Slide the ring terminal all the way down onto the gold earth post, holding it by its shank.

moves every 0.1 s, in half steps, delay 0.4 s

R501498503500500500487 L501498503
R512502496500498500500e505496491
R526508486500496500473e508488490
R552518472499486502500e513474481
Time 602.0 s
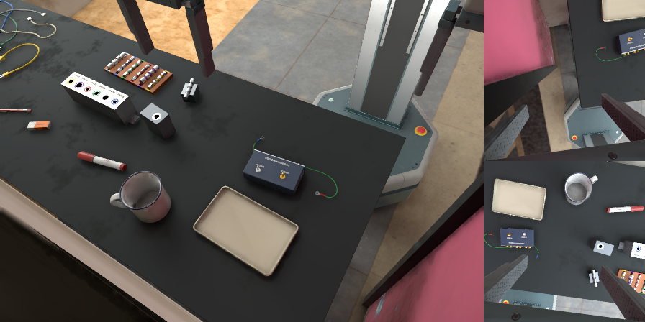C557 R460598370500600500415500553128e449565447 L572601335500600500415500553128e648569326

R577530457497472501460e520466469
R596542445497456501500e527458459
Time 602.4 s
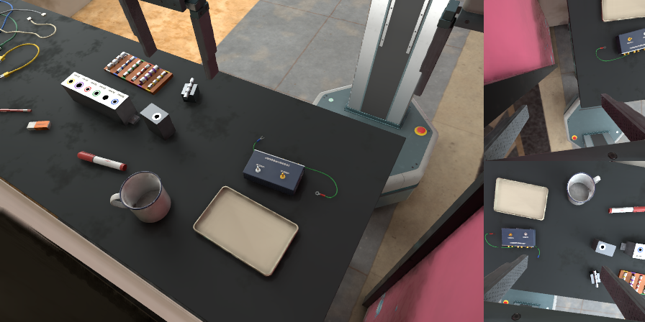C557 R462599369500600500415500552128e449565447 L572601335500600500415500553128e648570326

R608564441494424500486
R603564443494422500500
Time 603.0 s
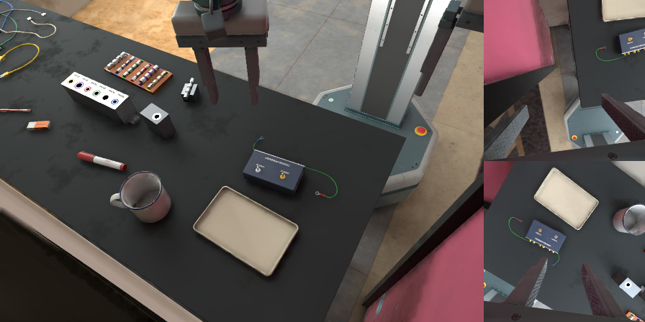C557 R486612354499600497400500507061e456559436 L572601335500600500415500553128e648570326

R592576456493422495486e545546452
R589588458495422496500
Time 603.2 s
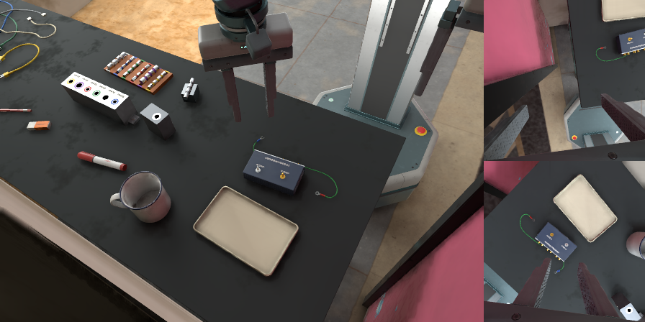C557 R494617350500600496401500484048e459562431 L572601335500600500415500553128e648570326

R588596457495424496500
R582602459495432496500
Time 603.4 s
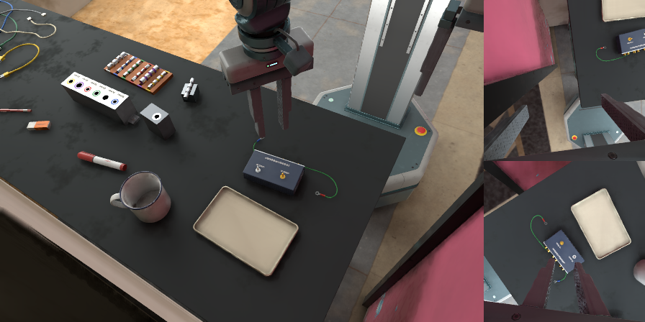C557 R502623346502600495407500463034e463566426 L572601335500600500415500553128e648569326

R573608467495444496500
R556600475496462499500
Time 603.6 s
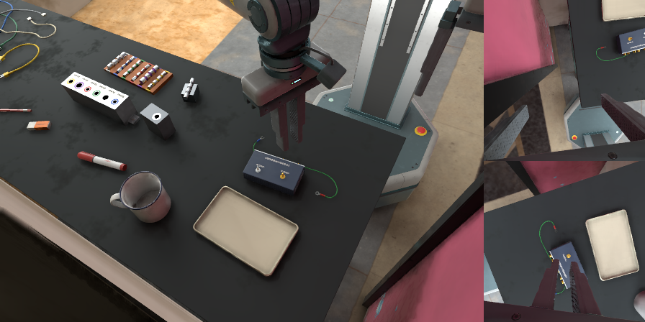C557 R510630342504600494418500443020e467569422 L573601335500600500415500553128e648569326

R535584485498478499500
R520556492
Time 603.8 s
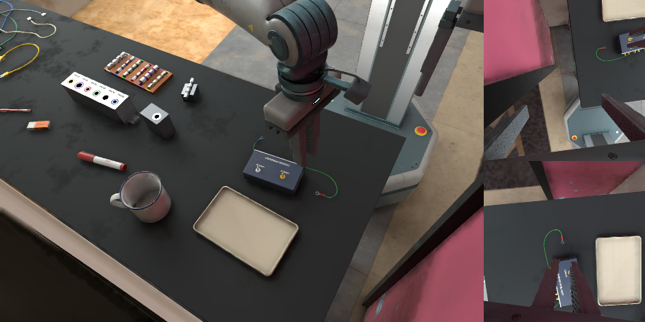C557 R517638338507600495432501427020e471574418 L572601335500600500415500553128e648570326

R507530498
hold
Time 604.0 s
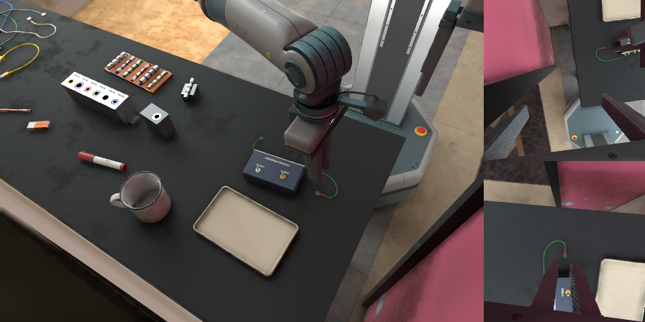C557 R523647335508600495444501417020e476580414 L573601335500600500415500553128e648570326

hold
hold
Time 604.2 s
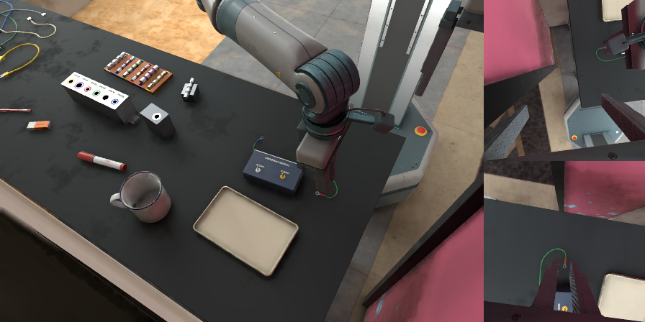C557 R526654334509600496449501414020e479584412 L573601335500600500415500553128e648570326

hold
hold
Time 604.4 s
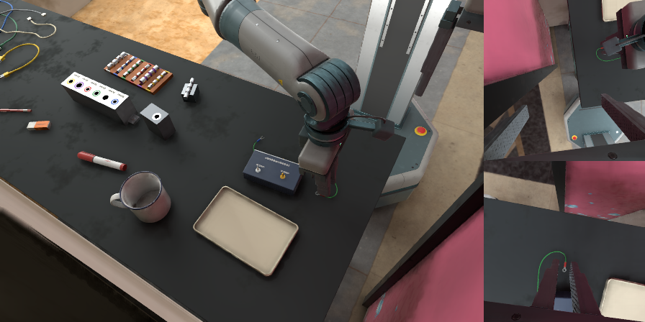C557 R526656333509600496450501413020e480587412 L572601335500600500415500553128e648570326

hold
R498496506
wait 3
